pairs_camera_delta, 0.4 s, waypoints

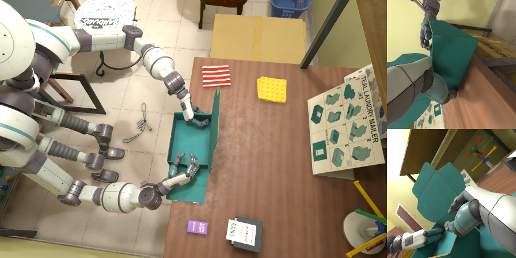R -32 127 1078, 27 -85 46, 93 10 -36, 24, tips 24 37 153, 30 81 155, 6 82 155. L 57 -52 1226, 79 31 53, 9 -92 39, 5, tips 23 -45 153, 29 -71 153, 6 -71 154. Base. Camera 1881, -3 -42 -91

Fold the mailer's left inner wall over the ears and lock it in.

R: position x=+2 y=+1 z=+3 rotation rx=+0.2 ry=+0.4 rz=+0.1 grip=+5 thumb thumb_x=-6 thumb_y=-5 thumb_z=+1 index index_x=+0 index_y=-1 index_z=-1 middle middle_x=+0 middle_y=+0 middle_z=+0 | L: position x=+1 y=+8 z=+17 rotation rx=-0.3 ry=+5.2 rz=-1.9 grip=+2 thumb thumb_x=+0 thumb_y=+1 thumb_z=+0 index index_x=+0 index_y=-1 index_z=+0 middle middle_x=+0 middle_y=-1 middle_z=+0 | base forward=+0 left=+0 turn_left=+0.0
